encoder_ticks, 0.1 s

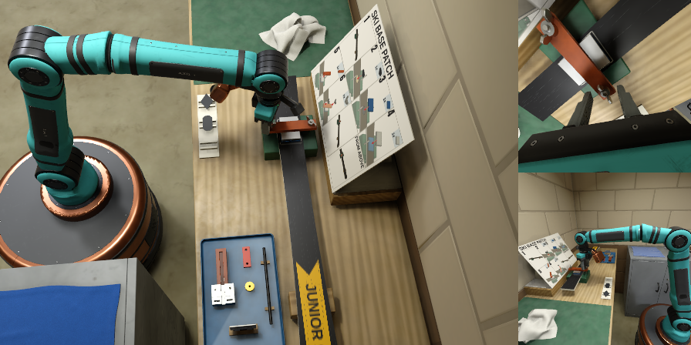R joints 43 12 85 0 83 -163, 589 -487 113, 0 0 -100, -86 -50 0, 44. Base. Camera 98 -1034 1247, 29 35 -89, 77 -64 0
2534,2181,3020,2049,2988,194,44,0,0,2048

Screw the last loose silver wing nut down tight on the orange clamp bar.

2535,2181,3027,2049,2981,194,44,0,0,2048
